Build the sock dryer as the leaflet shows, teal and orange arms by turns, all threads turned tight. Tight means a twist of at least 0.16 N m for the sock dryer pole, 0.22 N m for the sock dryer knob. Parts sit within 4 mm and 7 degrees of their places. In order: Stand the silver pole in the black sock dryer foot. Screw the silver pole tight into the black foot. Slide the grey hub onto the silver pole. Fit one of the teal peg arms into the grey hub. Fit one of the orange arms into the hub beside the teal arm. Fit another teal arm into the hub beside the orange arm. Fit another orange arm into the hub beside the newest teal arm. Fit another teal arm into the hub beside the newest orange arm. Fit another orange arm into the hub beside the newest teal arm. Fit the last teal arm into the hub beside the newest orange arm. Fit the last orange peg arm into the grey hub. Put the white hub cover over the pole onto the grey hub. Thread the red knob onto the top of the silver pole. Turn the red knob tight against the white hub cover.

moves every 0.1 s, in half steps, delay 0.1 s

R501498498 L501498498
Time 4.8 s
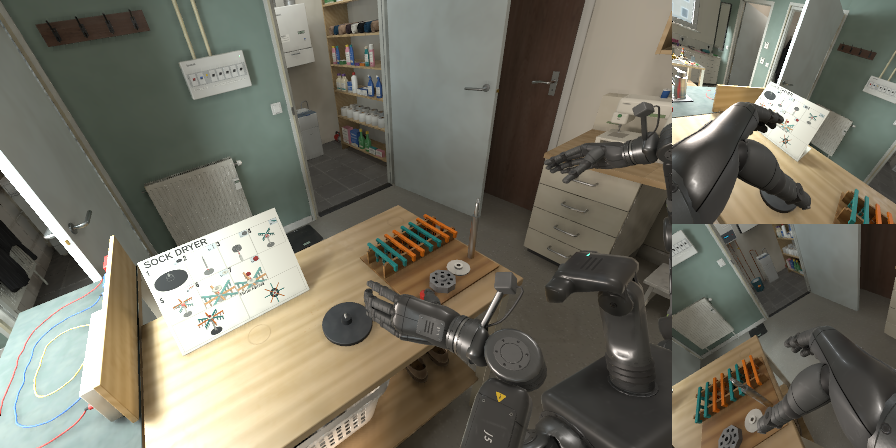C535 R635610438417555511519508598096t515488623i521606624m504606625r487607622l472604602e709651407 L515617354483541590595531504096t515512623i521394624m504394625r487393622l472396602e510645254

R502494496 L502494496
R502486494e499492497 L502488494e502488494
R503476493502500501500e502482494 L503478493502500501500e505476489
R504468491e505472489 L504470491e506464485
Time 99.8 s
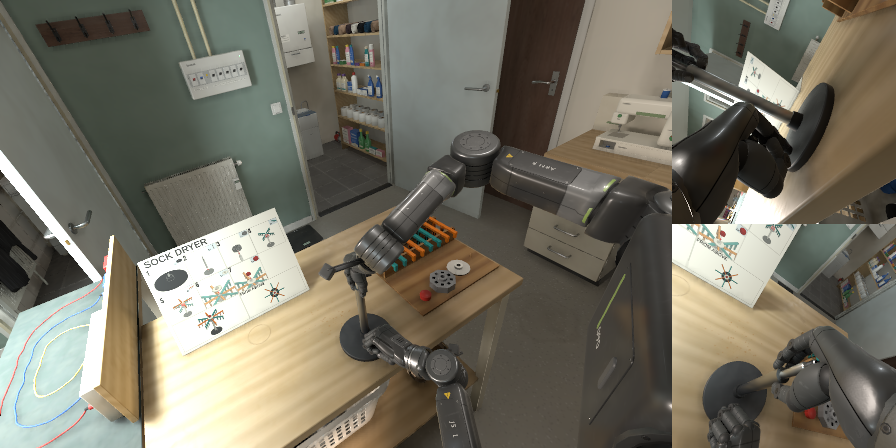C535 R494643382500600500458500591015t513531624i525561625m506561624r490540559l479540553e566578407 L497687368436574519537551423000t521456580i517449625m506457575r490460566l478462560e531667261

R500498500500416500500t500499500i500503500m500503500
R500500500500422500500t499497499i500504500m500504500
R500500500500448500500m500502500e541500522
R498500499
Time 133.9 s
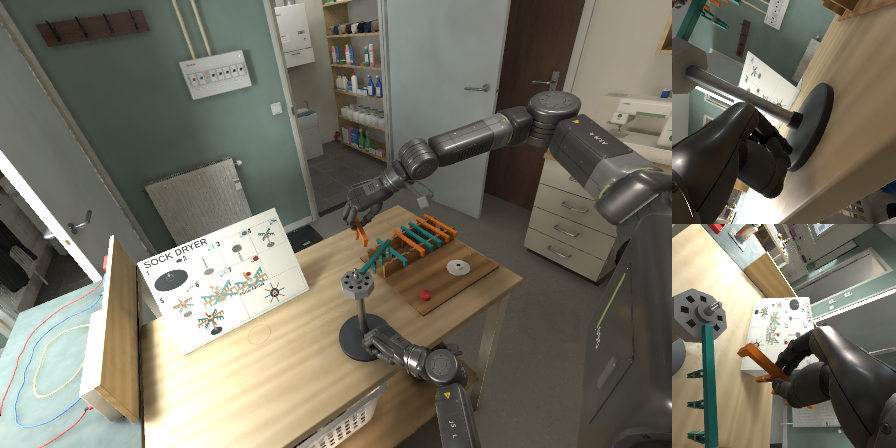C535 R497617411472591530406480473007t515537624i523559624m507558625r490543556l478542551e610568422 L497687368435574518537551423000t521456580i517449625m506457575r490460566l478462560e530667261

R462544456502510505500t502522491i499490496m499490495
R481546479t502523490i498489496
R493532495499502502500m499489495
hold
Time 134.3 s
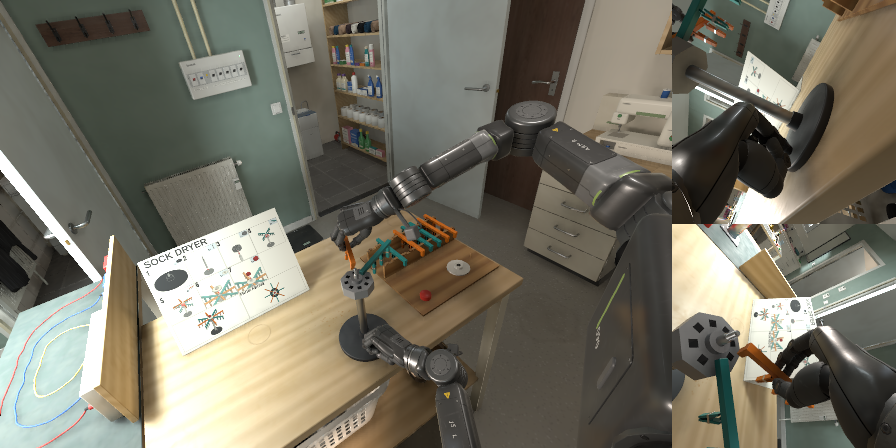C535 R491625403472590533405478478006t515537623i523559624m506558624r490543556l478542551e599571421 L497687368436574518537551423000t521456580i517449625m506457575r490460566l478462560e530667261

R500500500
hold
hold
R501498498t502521492
R505500498
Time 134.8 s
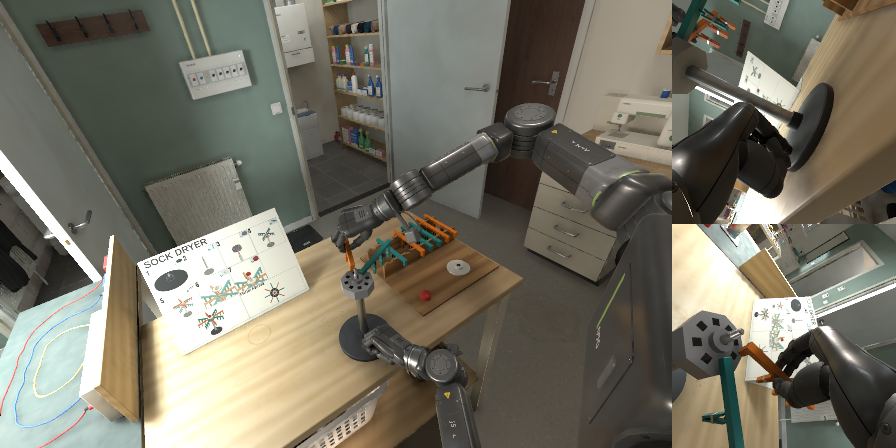C535 R491626403471590533405477479006t515537623i523559625m506558625r490543556l478542551e599573421 L497687368435574518537551423000t521456580i517449625m506457575r490460566l478462560e530667261

R503504499
R501510498t502520492i499490496m500490495
R498512499t501519493i499490497m500491496
R498510499t501518493i499491497m500492496
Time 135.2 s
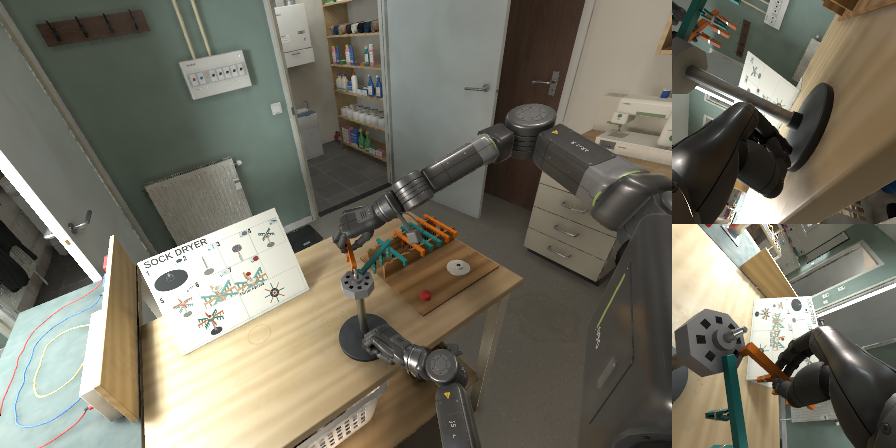C535 R492627403471590533405477479006t515537624i523559624m506558624r490543556l478542551e600573422 L497687368435574518537551423000t521456580i517449625m506457575r490460566l478462560e530667261

R503506499t501517493
R504506500t501516494i499492497
R500508500497498492500t501515495i499493498m500493497
R491510501494496484500e478474491
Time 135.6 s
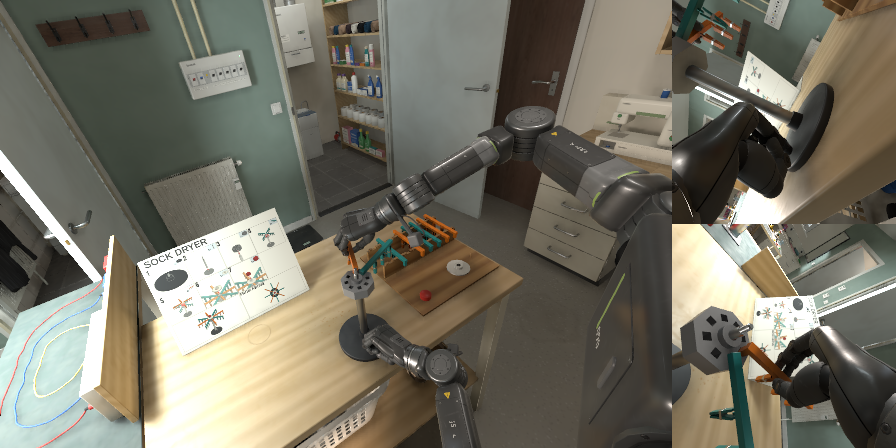C535 R492629403471590533405477479007t515537624i523559625m506558625r490543556l478542551e600575422 L497687368435574518537551423000t521456580i517449625m506457575r490460566l478462560e530667261

R484512502491494479500
R484512502493494482500t500514495i499492497
R489516500493496486500t500513495i499493497
R494514500493498491500t500512496i499494498m499494497
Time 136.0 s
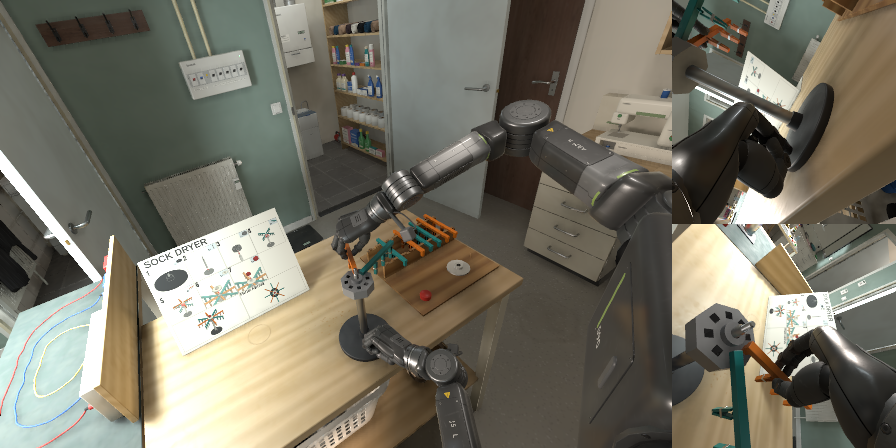C535 R491632403481594527404487476007t515537624i523559625m507559625r490543556l478542551e595570420 L497687368435574518537551423000t521456580i517449625m506457575r490460566l478462560e531667261

Rt500511496
R498502499t500513495
Rt500514495i499493498m500493497
Rt500515495i499492498m500492497
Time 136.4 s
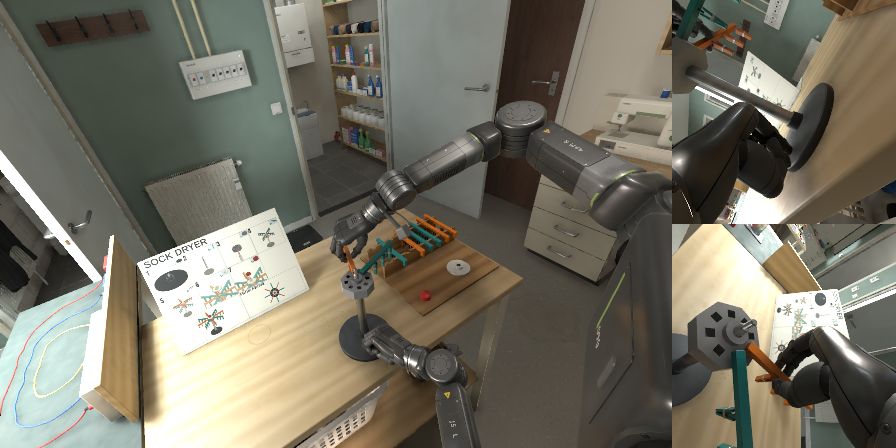C535 R490634403485596524403491476007t515536624i523559625m506559625r490543556l478542551e593570419 L497687368435574518537551423000t521456580i517449625m506457575r490460566l478462560e531667261

Rt501516494i499491497m500491496
R506500500500508500500t500508497i499496498m499496498
R520500500500518500500t500501500i500501500m499500500
R533500499500528500500t500499500m500501500
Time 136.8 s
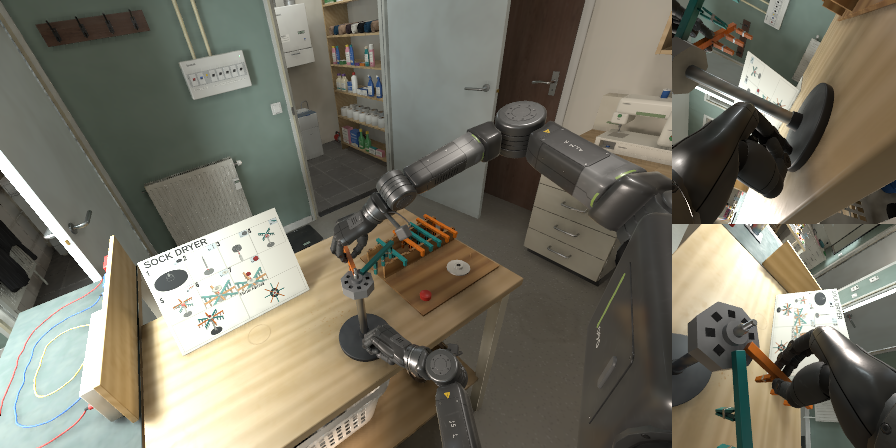C535 R491634403485596524403491477007t515536624i524559625m507558625r490543556l478542551e594570419 L497687368435574518537551423000t521456580i517449625m506457575r490460566l478462560e531667261

R541498496500530500500t500498500i500502500m500502500
R546498489500532500500t500498500i500502500m500503500e521490502
R546498485501532498500t500498500i500502500m500504500e514492502
R541500480501532498500t500493500i500506500m500506500r500498504l500500502e506494500
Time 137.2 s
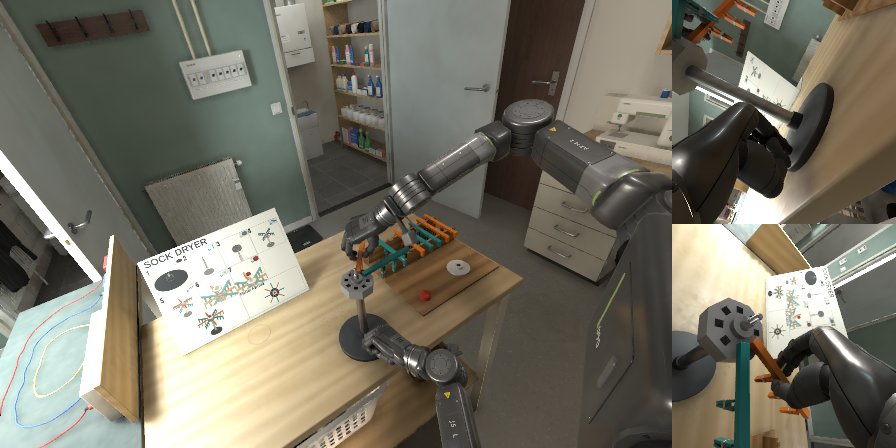C535 R499634403490596527401490497012t515534624i524562625m506561625r490543556l478542551e598570421 L497687368435574518537551423000t521456580i517449625m506457575r490460566l478462560e531667261

R533498479500530500500i500507500m500505500r500499503l500499503e500498500 Li501504498
R520488483500524500500i500505500r500498507l501497504e493488495
R508470492i500501500m500502500r500500504l501498505
R501454507499500497500r500500504l500500503
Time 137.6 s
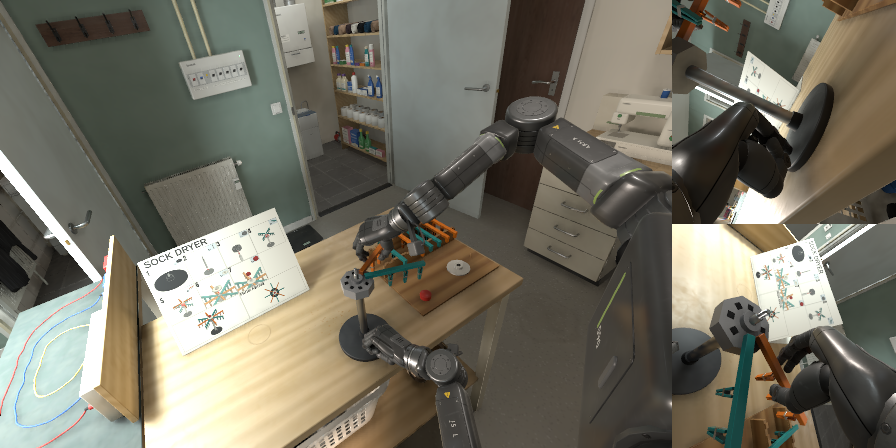C535 R506633400495596528402490518025t515527624i524569625m506566625r490542559l478540554e599569420 L497687368435574518537551423000t521456580i517449625m506457575r490460566l478462560e531667261

R504440526499492497500r500500502l500500503
R514448549498482499500i500499500r500500502
R524470571500470500500l501499502
R533492588498464499500r500500502
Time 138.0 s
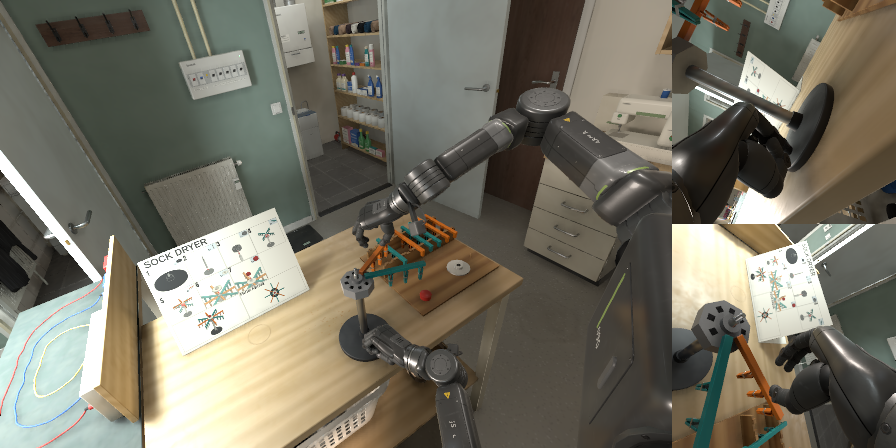C535 R508623404495596527401491513026t515527624i524568625m506567625r490541564l478539558e605565421 L497687368436574519537551423000t521456580i517449625m506457575r490460566l478462560e531667261

R535500593499462497500r500499501
R532504594499460497500r500499501
R531508591500460500500e542524503
R531522591500460500500e533532503
